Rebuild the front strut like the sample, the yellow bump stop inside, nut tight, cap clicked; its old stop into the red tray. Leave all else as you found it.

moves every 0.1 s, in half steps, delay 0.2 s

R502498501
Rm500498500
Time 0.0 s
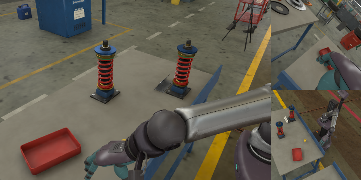C533 R492629342500600500405500532096t515488623i521606624m504606625r487607622l472604602e604563359

Ri498500500m500481499r500489501l500498501
Ri496500500m500456485r500458494l502476507
Ri495500500m502444462r502436467l506446496
Rm502458456r503448447l507438468
Ri498500500m502481468r502475456l504461454
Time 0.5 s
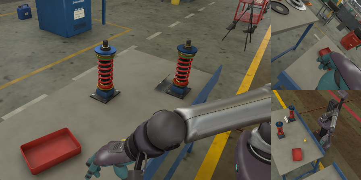C533 R492629342500600500405500532081t515488623i518606624m504562610r488564615l474579609e604563359

Rl502488462
Rm500498493
Rm500500495r500501495l501500494
R504494502r500500498l500500498
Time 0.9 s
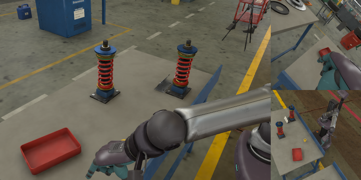C533 R492629342500600500405500532072t515488623i516605624m506543578r490539571l479539562e604563359

R504484502r500500498e500486500
R504468502r500500498e500472500
R504452502r500500498e500456500
R503438503e500448500
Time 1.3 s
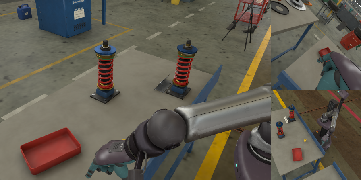C533 R492627342500600500405500532072t515488623i516605624m506544574r490539568l478539560e604561359

R502434501r500501499e500444500
R502432501e500442500
R502436501e498442499
R502440501e499442497
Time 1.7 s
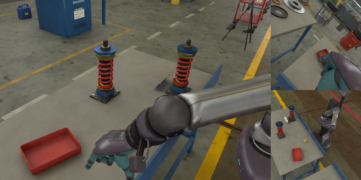C533 R492617342500600500405500532072t515488623i516605624m506544574r490540566l478539560e604552359

R504438502e499442497
R504440502e499442497
R504438502e500442500
R503440503e498444499
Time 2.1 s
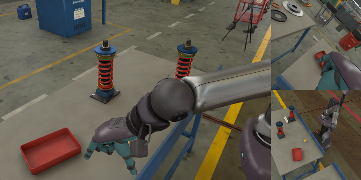C533 R492608342500600500405500532072t515488623i516605624m506544574r490540566l478539560e604543359

R501442503e498444499
R502442501e499444497
R502446501e499444497
R504454502e498448495
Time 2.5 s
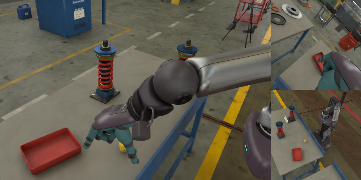C533 R492599342500600500405500532072t515488623i516605624m506544574r490540566l478539560e604534359

R504470502e500464496
hold
hold
hold
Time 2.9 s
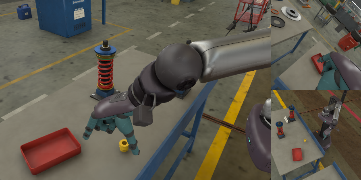C533 R492593342500600500405500532072t515488623i516605624m506544574r490540566l478539560e604527359

hold
B505497493
B517491478
B531482460
B542474446
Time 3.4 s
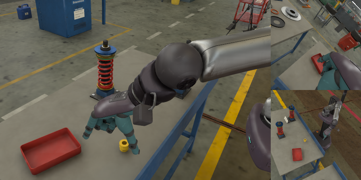C533 R491593344500600500406500533072t515488623i516605624m506544574r490540566l478539560e601527362

B547470439
B546472440
B538477450
B524485467
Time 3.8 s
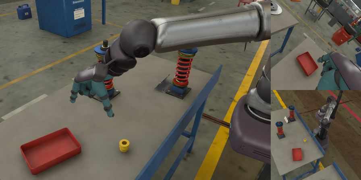C533 R471593387500600500412500548072t515488623i516605624m506544574r490540566l478539560e583527387

B509494486
hold
hold
hold
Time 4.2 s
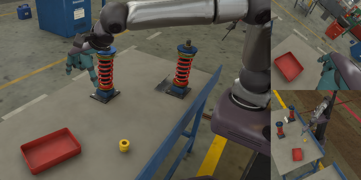C533 R464593409500600500416500554072t515488623i516605624m506544574r490540566l478539560e578527396

hold
hold
hold
hold
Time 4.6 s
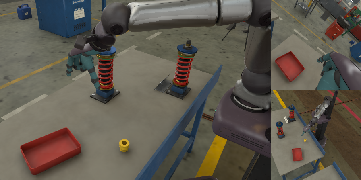C533 R465593408500600500416500554072t515488623i516605624m506544574r490540566l478539560e577527396

R504498510
R505498524t500505501i499495501
R507496551t500512501i499489501
R509496576t500512501i500487501
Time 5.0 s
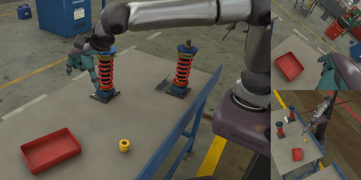C533 R465593408500600500416500554072t515488623i516605624m506544574r490540566l478539560e577527397

R511494607t500513500i500487500
R512496629t500512500i500487500
R513494643t500513500i500487500
R514494650t500513500i500487500
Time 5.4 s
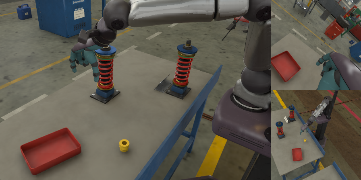C533 R465593420500600500416500554049t515503624i515589625m506544574r490540566l478539560e577524403

R516494652500502500500t500512500i500495500
R516494652t500503500i500495500
R516494652t500502500i500497500
R514494652t500502500
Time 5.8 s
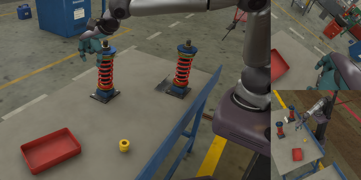C533 R467592444500600500416500555027t515518624i515577625m506544574r490540566l478539560e576521413

R516494652t500511498i501489498m500500499r500500499l501500499
R515494654t500502500i500499500m501500500r500499500l501500500
R515494654t501512498i501487498m500500499r500500499l500500499
R513494653t500496501i499504501m500500501r500500501l500500501
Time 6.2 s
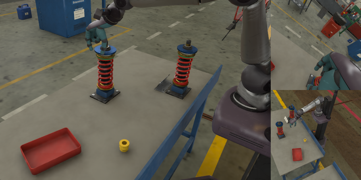C533 R469592467501600500416501555018t515523624i516570624m506544574r490540566l479539559e573521423

R516494652e470518570
R516494652i499508501
R516494652
R514494650499502502500l500500499
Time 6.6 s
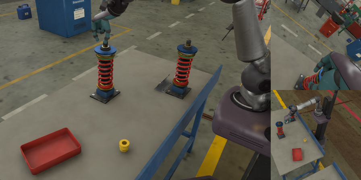C533 R470591491501600500416501555020t515522624i515571625m506544574r490540566l479539560e569523435

R514494636
R513494617
R511496587
R509496560
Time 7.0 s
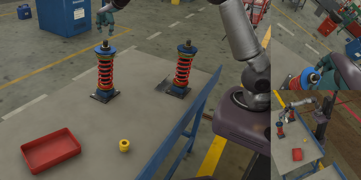C533 R472591514500600500417501556023t515520624i515573625m506544574r490540566l478539559e565528448

R506498533
hold
hold
hold
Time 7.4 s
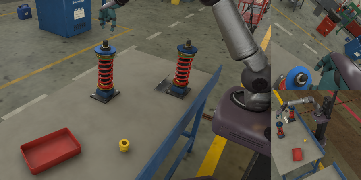C533 R473590524500600500417500556023t515520624i515573625m506544574r490540566l478539559e564530453

hold
hold
R504496500
R506496501
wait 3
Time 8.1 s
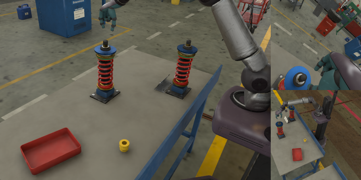C533 R473590524500600500417500556023t515520624i515573625m506544574r490540566l478539559e564530453

hold
R500506500
R500518500
R496536500
R493552501
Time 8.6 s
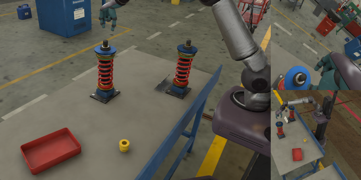C533 R473591524500600500417500556023t515520624i515573625m506544574r490540566l478539559e564530453

R490566502500498500500
R490570502
R493564501
R496550500
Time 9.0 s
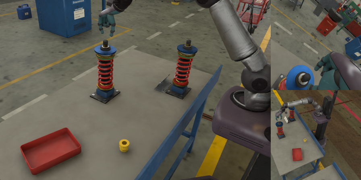C533 R472600524500600499417501555023t515520624i515573625m506544574r490540566l478539559e561532454

R500532500
R500518500
hold
hold
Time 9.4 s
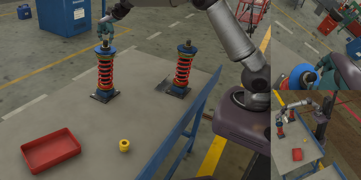C533 R471607524500600500416500555023t515520624i515573625m506544574r490540566l478539559e560534455

hold
Rt500506500i500495500
hold
hold
Rt500505500i500495500
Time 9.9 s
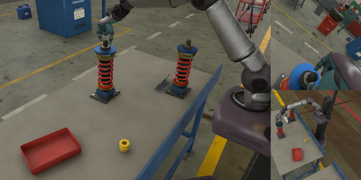C533 R470607524500600500416500555020t515523625i515571625m506543574r490540566l478539559e560534455

Rt500504500i500495500
Rt500504500i500495500
Rt499500500i500495500
Rt500501500i500499500
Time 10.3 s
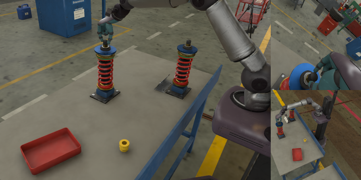C533 R470607524500600500416500555012t515528625i515566625m506543574r490540566l478539559e560534455

Rt501516495i502485495m500500498r500500498l501500499
Rt503531488i505472488m500500497r500500497l501500497
Rt505541480i508462480m500500497
Rm500500497r500500497
Ri508463479m500500497r500500497l501500498
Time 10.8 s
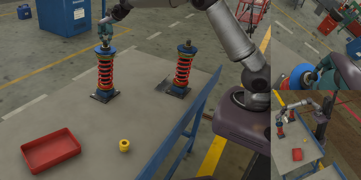C533 R470607524500600500416500555007t515531624i515563625m506544572r490540564l479539557e560534455

Rm500500497l501501498
Rm500500497r500500497l501501498
Ri508463480m500500497l500500498
Rm500500497r500501497l500500498
hold
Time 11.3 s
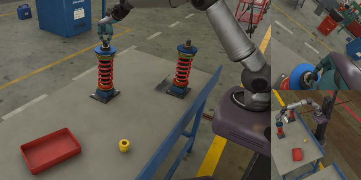C533 R470607524500600500416500555007t515531624i515562625m506544568r490540560l479540554e560534455

Rm500500497r500501498l500501498
R504494502
R504488502m500501498r500501498
R504480502
R504470502m500501499l500501499
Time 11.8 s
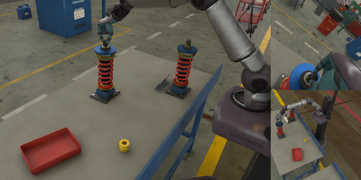C533 R470607524500600500416500555007t515531624i515563625m507544564r490541558l479541552e560534455

R504462502r499501499
R504460500
R503478499
hold
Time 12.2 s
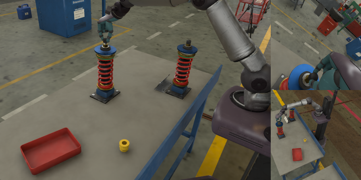C533 R471603524500600500416500555008t515531624i515563625m507545563r490542556l478542551e561533454

hold
R504498500
hold
hold
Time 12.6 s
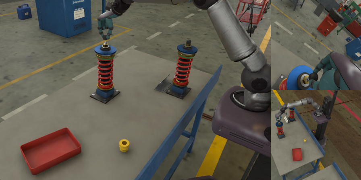C533 R471601524500600500416500555008t515531624i515563625m507545563r490542556l478542551e561533454

hold
R504502491500498500500t503533485i506468484r500501500
R503506477500496500500t503529488i505472488
R505512452500492500500t502525490i504475490
R505518426500490500500t503523492i503477491
R507524397500486500500t504521493i500479492
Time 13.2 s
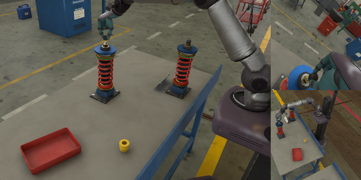C533 R471602523500600500416500554008t515531624i517563625m507545563r490543556l478542551e562532453

R509534378500482500500t508518494
R509544371500480500500i500481493e523472447
R509556378500480500500t506519494i500482493
R508576399500484500500t504518494
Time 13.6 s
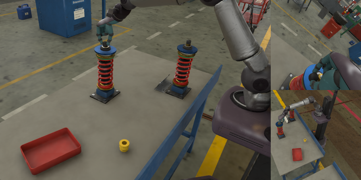C533 R471606507500600500412500547009t514530624i518563625m507545563r490543556l478542551e566527446

R506596424500488500500t502518494i503483494
R506618455
R505634478t500517495
R504644491
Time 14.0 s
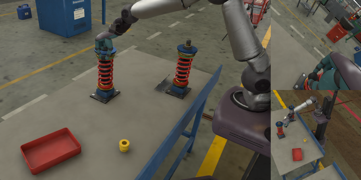C533 R472618491500600500408500540009t518531624i515563625m507545563r490543556l478542551e565527442

R503648497
R504652500
R504652502
R504652500
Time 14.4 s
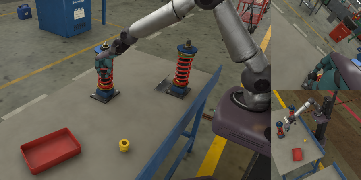C533 R472641489501600500408501539009t518530624i516563625m507545563r490543556l478542551e557535449

R503648499
R503640499
R502628501t500517495
R504604502
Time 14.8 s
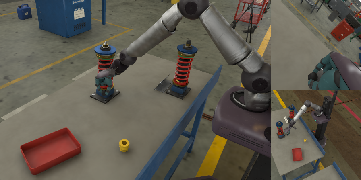C533 R472665489501600500408501539009t518530624i516563625m507545563r490543556l478542551e550548459

R502580501
R503550499
R503528499t500513496i501487496
Rt500504499i500496499
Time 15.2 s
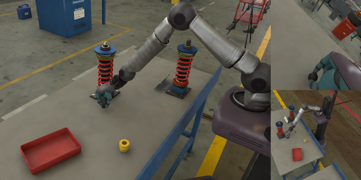C533 R472682490501600500408501539009t517530624i516563625m507545563r490543556l478542551e546558465

Rt500499500i500501500
Rt500497500i501503500
Rt500495500i500505500
Rt499494500i500506500m500499505r500498503l500499504
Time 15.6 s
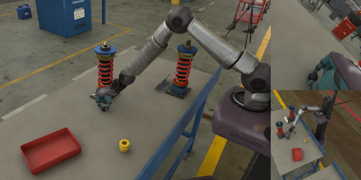C533 R472684489500600500408500539011t517528625i516565625m507545563r490543556l478542551e546559465

Rt499496500i499504500m500499506r500497504l500499503
Rm500500506r500499505l501498506
Rt499500500m500500506r500499503l500499503
Rm500500505r500500502l500500503
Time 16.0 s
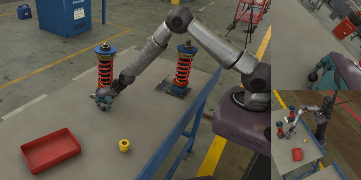C533 R472684489500600500408500539019t516523624i515570625m507544568r490541559l478541554e546559466

Rm500499504r500500502l500500502
Rm500500502r500500502
Rr500500502
Rr500500502l501500501
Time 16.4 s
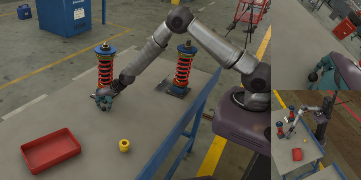C533 R472684489500600500408500539019t515523624i515571625m507544573r490541563l478540558e546559466

Rr500500502l501500501
Rt500494500i500506500r500500502
R502490501t500482500i500518500l500499501
R502476501t500482500i500518500
R502452501
R502428501
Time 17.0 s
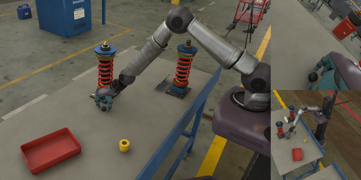C533 R472684489500600500408500539035t515513625i515582626m507544574r490540566l479539559e546558465

R503400499
R503376499
R503360499
R504354502
